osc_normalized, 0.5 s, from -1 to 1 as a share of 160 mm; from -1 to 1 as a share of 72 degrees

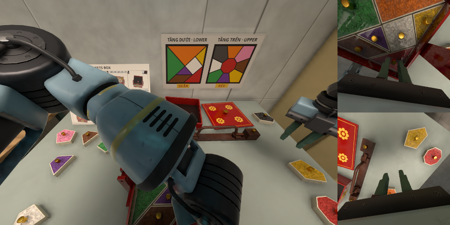R 422 -378 161, 0 1 -100, -77 -64 0, 29. L 271 -65 53, 1 0 -100, 27 -96 1, 23. Base. Head 0 41. Camera 219 0 450, 75 0 -66, 0 -100 0

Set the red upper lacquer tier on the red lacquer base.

[0.424, 0.406, -0.109, 0.031, 0.036, 0.184, 0.48, 0.180, 0.371, 0.470, -0.002, 0.004, -0.168, 0.59, 0.000, 0.000, 0.000, 0.000, 0.000]
